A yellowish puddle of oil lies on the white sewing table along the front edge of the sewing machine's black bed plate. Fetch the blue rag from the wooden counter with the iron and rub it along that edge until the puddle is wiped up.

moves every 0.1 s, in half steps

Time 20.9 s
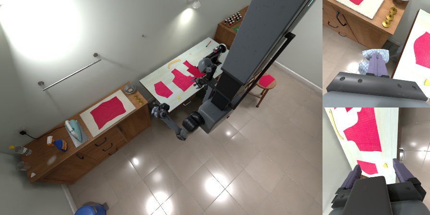C562 R585860518467585541556553437094e642862430 L474866441451581532555500584003e545862371

B494457500
B493454500
B492450500
B492447499
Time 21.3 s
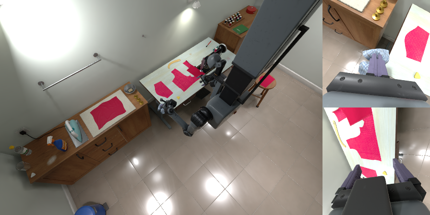C562 R604860529467585541556553437094e660862440 L494866453451581532555500584003e563862382

B492444499
B491441499
B491439500
B491436500
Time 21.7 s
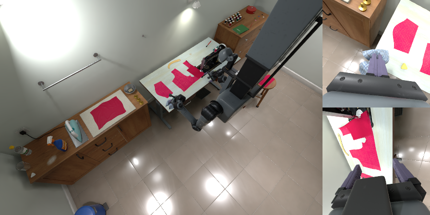C562 R627860543467585541556553437094e682862454 L516866466451581533555500584003e585862395

B490434500
B490432499
B490430499
B490429499
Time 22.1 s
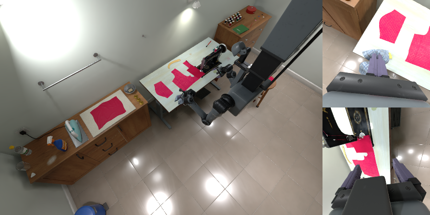C562 R653860558467585541556553437094e708862469 L543866482451581533555500583003e611862411

B489428500
B489427500
B489427499
B489427499
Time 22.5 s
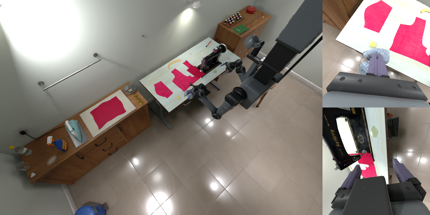C562 R682860575467585542556553437094e737862485 L571866499451581533555500583003e639862427

B489427499
B489427500
B490428500
B490428499
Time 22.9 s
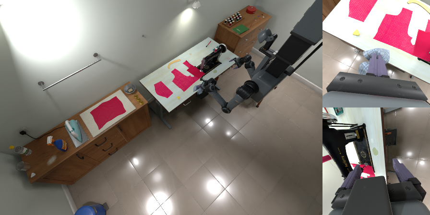C562 R710860591467585542556553436094e765862502 L599866515451581533555500583003e667862444

B490429499
B490431500
B490434500
B490436499
